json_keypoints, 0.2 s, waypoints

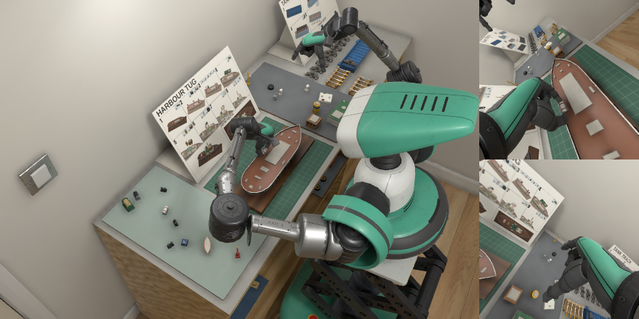R 468 -346 259, 1 1 -100, 100 -1 1, 72, tips 15 -12 123, 15 105 124, 6 44 74, -9 40 66, -21 39 60. L 464 -50 85, -1 1 -100, 3 100 1, 17, tips 15 -24 124, 15 -68 125, 7 -44 63, -10 -43 57, -22 -42 51. Base. Camera 26 771 1155, 35 -53 -77, -84 -55 0
{"right": {"points": [467.3, -347.0, 379.1, 422.5, -345.9, 258.6, 514.5, -346.4, 259.5], "thumb": [15.1, -12.3, 123.0], "index": [15.1, 105.5, 123.6], "middle": [6.3, 43.9, 74.3], "ring": [-9.5, 40.4, 66.4], "little": [-21.2, 39.3, 59.6]}, "left": {"points": [464.3, -51.3, 204.9, 464.4, -31.7, 85.0, 463.1, -69.0, 84.7], "thumb": [15.1, -24.0, 124.2], "index": [15.1, -68.3, 125.2], "middle": [6.6, -44.5, 63.2], "ring": [-10.3, -42.5, 56.6], "little": [-22.1, -41.7, 51.3]}, "base": [0.0, 0.0, 0.000]}

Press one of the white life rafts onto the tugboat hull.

{"right": {"points": [467.4, -346.8, 378.8, 422.7, -345.7, 258.4, 514.4, -346.2, 259.2], "thumb": [14.9, -12.0, 123.1], "index": [15.4, 105.7, 124.2], "middle": [6.3, 43.7, 74.8], "ring": [-9.6, 40.0, 66.8], "little": [-20.9, 38.9, 59.8]}, "left": {"points": [472.0, -40.6, 222.5, 472.8, -19.0, 102.8, 471.7, -59.1, 102.2], "thumb": [15.2, -23.3, 124.3], "index": [15.1, -72.3, 125.2], "middle": [6.6, -44.5, 70.2], "ring": [-10.3, -40.5, 62.6], "little": [-22.1, -40.7, 55.3]}, "base": [0.0, 0.1, 0.000]}
